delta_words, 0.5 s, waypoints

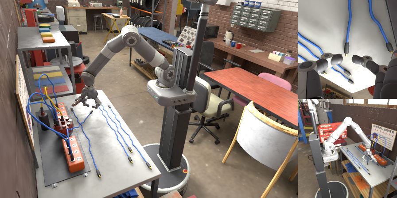R -375 847 1291, -5 99 13, -98 -7 16, 21, tips 0 -23 158, 30 122 160, 0 21 160, -30 125 157. Base. Camera 904, 4 50 87, 100 -7 0

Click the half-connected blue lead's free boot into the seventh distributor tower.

R left 1 down 3 away 3 tipaway 1 ccw 1 close 1t500500500i500504496m500500500r500500500 B500500500
